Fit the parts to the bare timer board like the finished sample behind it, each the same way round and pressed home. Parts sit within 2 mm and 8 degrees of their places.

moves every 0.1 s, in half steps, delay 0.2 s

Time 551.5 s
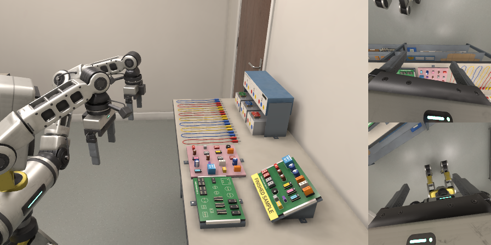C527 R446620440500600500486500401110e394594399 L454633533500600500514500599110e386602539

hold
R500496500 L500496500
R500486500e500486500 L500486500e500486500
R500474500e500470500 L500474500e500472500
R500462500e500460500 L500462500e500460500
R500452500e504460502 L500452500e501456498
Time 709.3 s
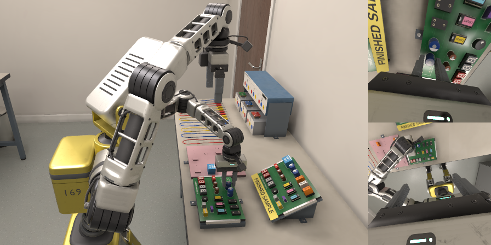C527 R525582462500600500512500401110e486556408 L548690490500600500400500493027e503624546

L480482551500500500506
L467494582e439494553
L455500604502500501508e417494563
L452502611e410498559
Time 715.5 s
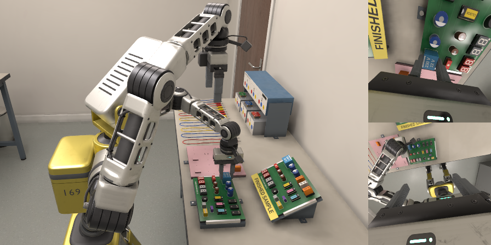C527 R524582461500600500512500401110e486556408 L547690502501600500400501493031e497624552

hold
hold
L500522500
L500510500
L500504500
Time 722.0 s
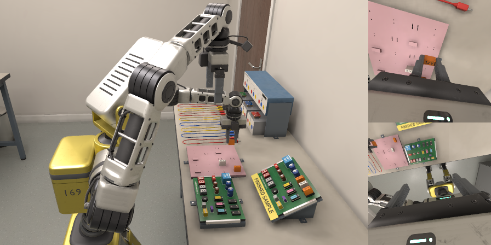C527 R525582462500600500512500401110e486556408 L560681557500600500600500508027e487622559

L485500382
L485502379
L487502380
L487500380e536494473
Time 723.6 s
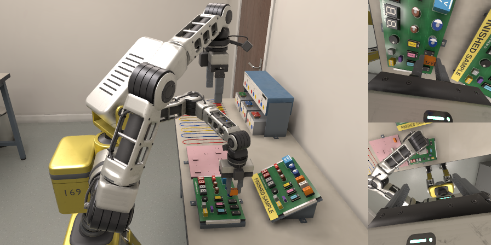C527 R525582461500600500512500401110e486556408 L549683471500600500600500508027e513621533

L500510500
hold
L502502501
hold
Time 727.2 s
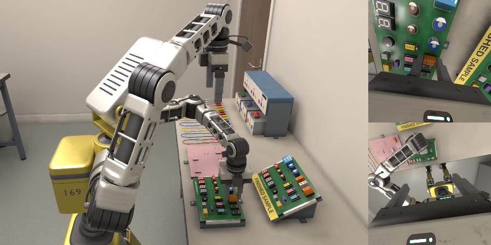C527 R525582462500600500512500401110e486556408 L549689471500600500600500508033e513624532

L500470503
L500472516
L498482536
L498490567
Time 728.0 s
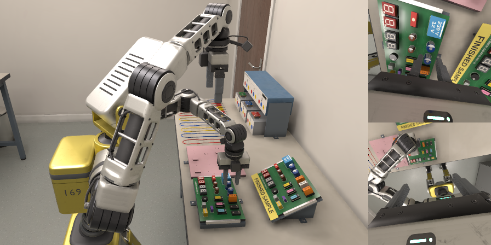C527 R525582462500600500512500401110e486556408 L549683487500600500600500508033e506621542

L495502620e437500552
L496500621e437500546
L496500618
L497500605
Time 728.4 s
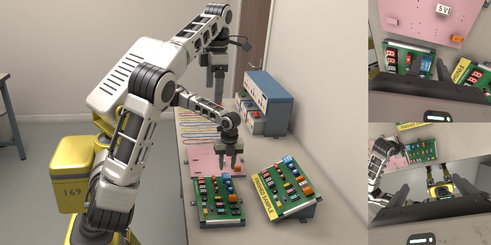C527 R525582462500600500512500401110e486556408 L548684513500600500600500508036e493621555

L497502587
L497512558502502501500
L500522531
L501526511
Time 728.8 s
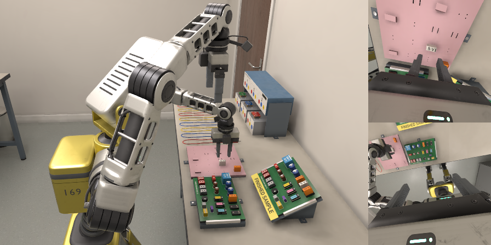C527 R525582462500600500512500401110e486556408 L547684534500600500600500508036e482622562

L500522503
L500516500
L500510500
hold
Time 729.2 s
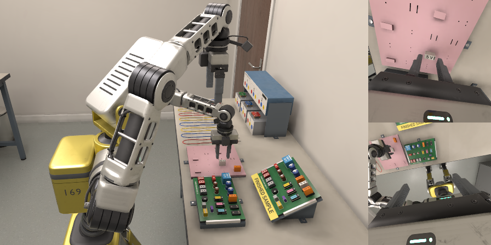C527 R525582462500600500512500401110e486556408 L547689536500600500600500507036e481623562

hold
L501500498
hold
hold
hold
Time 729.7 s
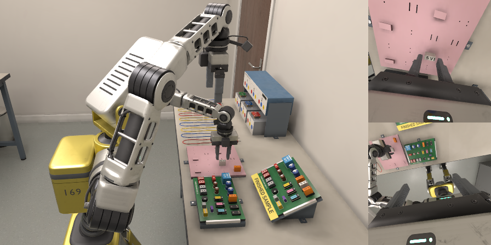C527 R525582462500600500512500401110e486556408 L547690536500600500600500507036e481624562

L500512500
L500526500
L500530500
L500524500
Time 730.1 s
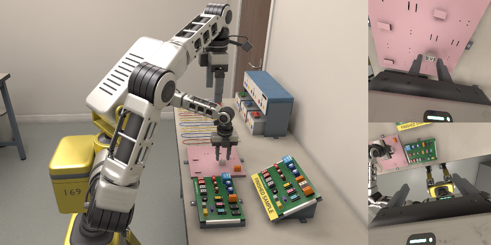C527 R525582462500600500512500401110e486556408 L547691536500600500600500507036e481624562

L500514500
L500506500500498500463
hold
hold
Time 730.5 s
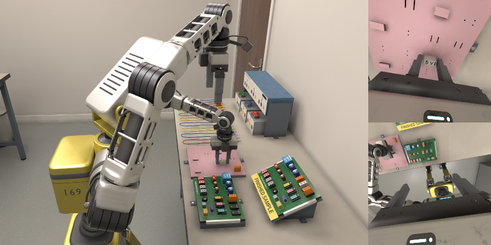C527 R525582462500600500512500401110e486556408 L547696536500600500600500507034e482626562

hold
L500498500
L500486500
L500468500
L500446500e495476506
L498432499
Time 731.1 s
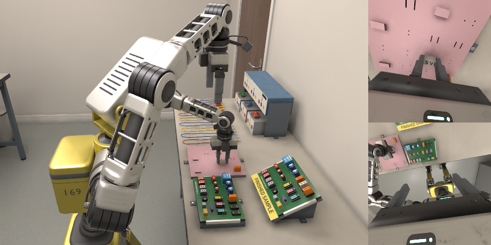C527 R525582462500600500512500401110e486556408 L547695536500600500600500508027e482626562

L499438489
L501456472
L504476440
L505488412
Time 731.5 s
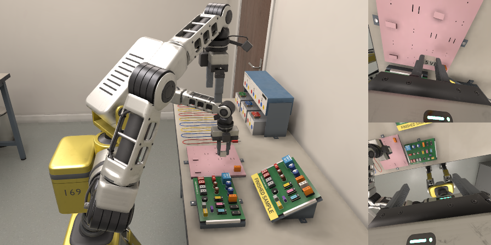C527 R525582462500600500512500401110e486556408 L547682535500600500600500508027e481621562

L504496390e549490471
L504500382
L505500380
L505500380
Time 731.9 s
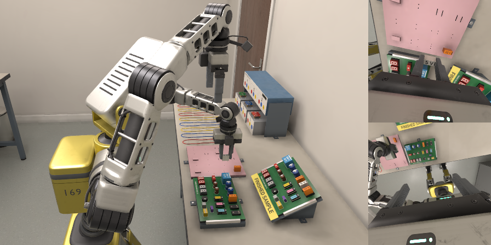C527 R525582462500600500512500401110e486556408 L548679518500600501600500508027e488619558

L505500380
L502500381e560498436
L504500382e557496430
L504502388e553498426
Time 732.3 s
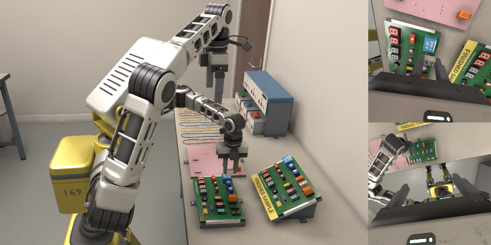C527 R525582462500600500512500401110e486556408 L549679492500600501600500508027e502619547

L503506405e542502433
L503510429e529504448
L503522460e516512469
L500532484e507512485
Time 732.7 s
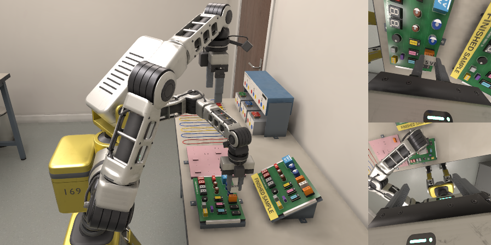C527 R525582461500600500512500401110e486555408 L550679469500600501600500508027e514619531

L500534497e501514498
L500524500
L502516501
L500510500
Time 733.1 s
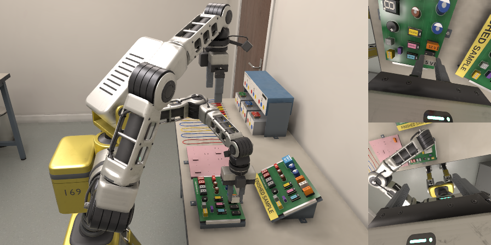C527 R525582462500600500512500401110e486556408 L550685463500600500600500508027e516621526

hold
L500502500
hold
hold
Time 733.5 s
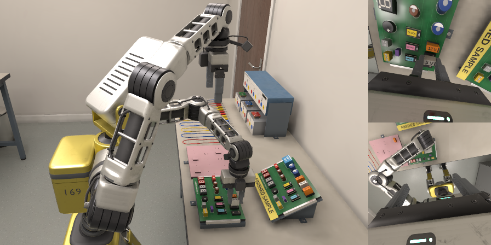C527 R525582462500600500512500401110e486556408 L550687463500600500600500508027e516623526

hold
L499500502
L499502502
hold
L500502500
L500502500
L500504500
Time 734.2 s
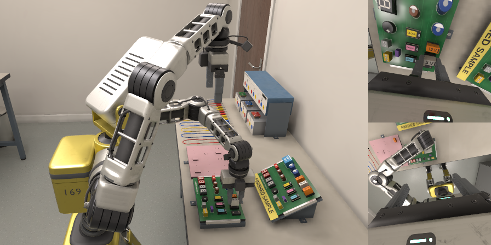C527 R525582462500600500512500401110e486556408 L550688463500600500600500508027e516623526

hold
L502506501
L502514501500500500500
L500522500
L500532500
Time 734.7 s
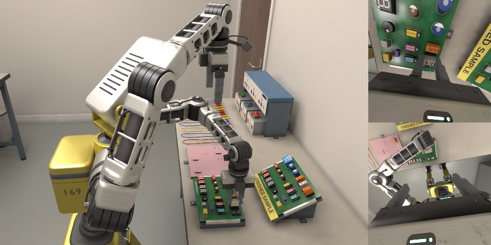C527 R525582462500600500512500401110e486556408 L550688463500600500600500508027e516623526

L499540502
L500542503
L500544503
hold
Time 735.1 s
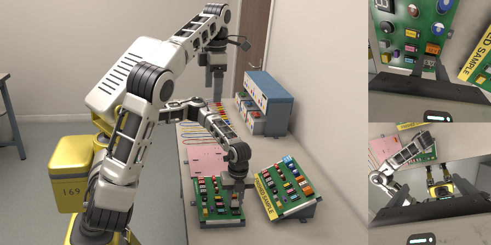C527 R524582462500600500512500401110e486555408 L550689463501600500600499508027e516624526

L502538501
L502526501
L502514501
L500506500
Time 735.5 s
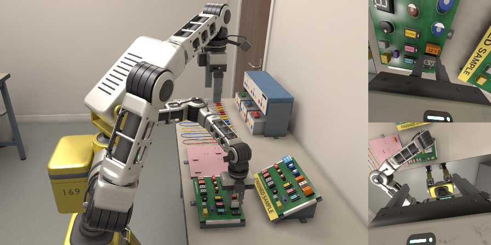C527 R524582462500600500512500401110e486555408 L550690463500600500600500508027e516624526

L500498500
hold
hold
hold
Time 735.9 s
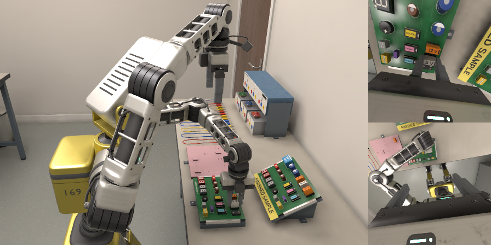C527 R525582462500600500512500401110e486556408 L550690463500600500600500508027e516624526

L500498500500500500510
L500498500500500500506
hold
hold
L500490500
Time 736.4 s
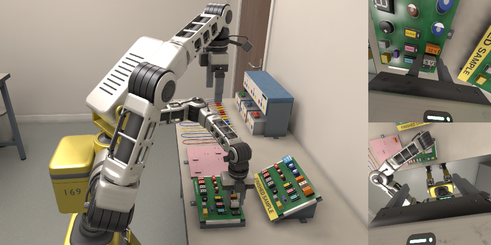C527 R525582462500600500512500401110e486556408 L550689463500600500600500507033e516624526

L500470500
L500446500
L500422500e496454505
L500416503
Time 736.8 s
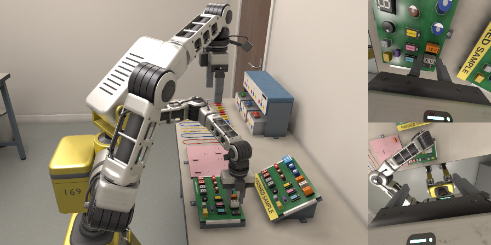C527 R525582462500600500512500401110e486556408 L550687463500600500600500508033e516623526

L502430507
L505452525
L511468552
L516482580
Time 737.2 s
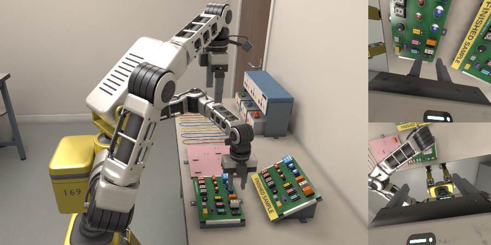C527 R525582461500600500512500401110e486556408 L550670464500600500600499507033e515614527

L521494602
L523500615500500500503
L526502617e459504554
L524502616e460500547
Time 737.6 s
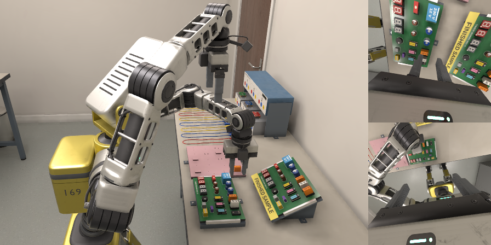C527 R525582462500600500512500401110e486556408 L553666480500600500600500508033e509614537

L524500616e462504541
L523502615e470504532
L523506609
L518514589
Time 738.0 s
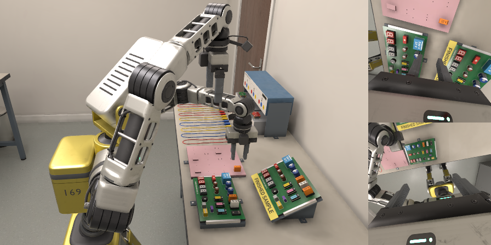C527 R525582461500600500512500401110e486556408 L559666505500600500600500508036e500615548

L513524559
L508544531
L504568511
L500576503
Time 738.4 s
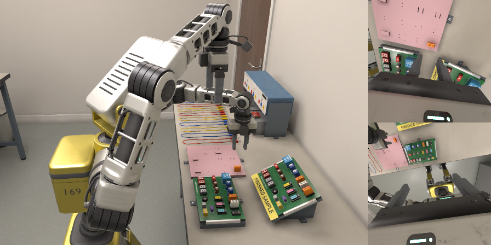C527 R525582462500600500512500401110e486555408 L562669524500600500600500508036e496617552

L500570500
L498554499e504514498
L498538499
L501520498
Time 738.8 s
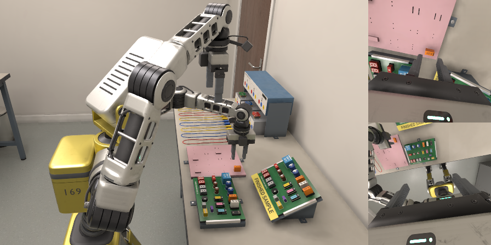C527 R525582462500600500512500401110e486555408 L563683525500600500600500508036e496623553

L501512498
L500506500
hold
L500502500
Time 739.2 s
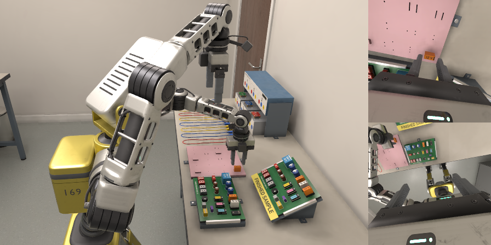C527 R525582462500600500512500401110e486556408 L563689525500600500600500508036e496624552

hold
hold
hold
L500512500
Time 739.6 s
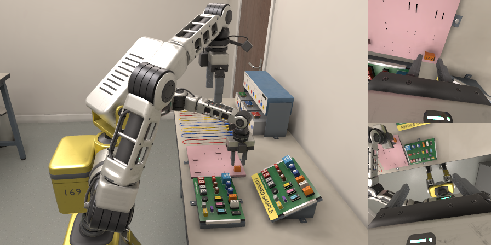C527 R525582462500600500512500401110e486556408 L563690525500600500600500508036e496625552

L498524499
L500528500
L500524500
L499516502
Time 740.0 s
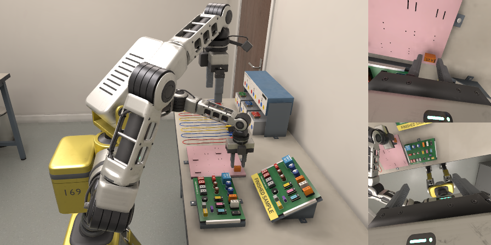C527 R525582462500600500512500401110e486556408 L563693525500600500600500508036e497626552

L500506500500498500463
hold
hold
hold
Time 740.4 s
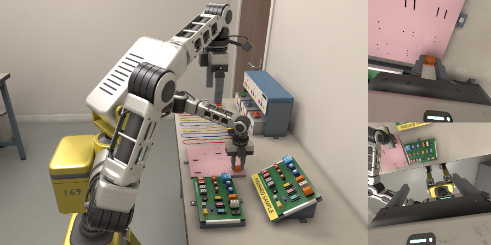C527 R525582462500600500512500401110e486556408 L563696525500600500600500508028e497627552

L500498500
L500484500
L500464500
L500442500
L500428497
L497438482
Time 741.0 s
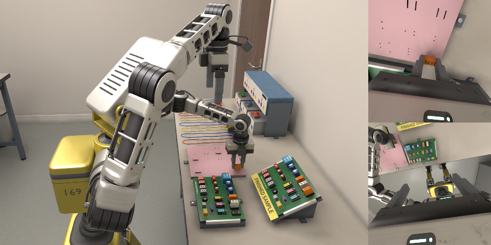C527 R525582462500600500512500401110e486556408 L563692525500600500600500508027e497626552

L491458458e509480492
L487480423e520486483
L482492395e528488474
L479500380
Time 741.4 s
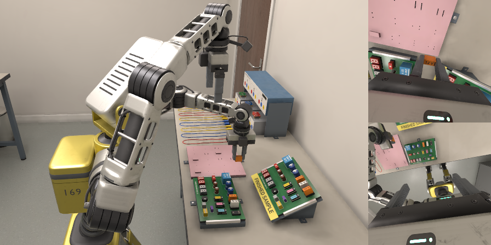C527 R525582462500600500512500401110e486556408 L562680521500600500600500508027e497621552

L478500375
L479500374499502502500
L478500373
L478500373e546498434
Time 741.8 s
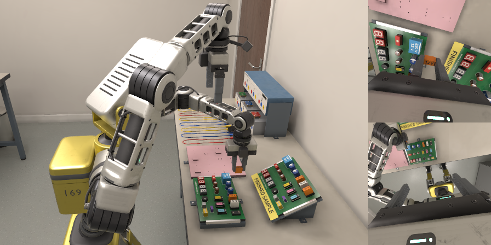C527 R525582462500600500512500401110e486556408 L558679497500600500600500508027e504620545

L479500377e543496429
L480502391e537498429
L483508409e529500435
L490520444e518508457
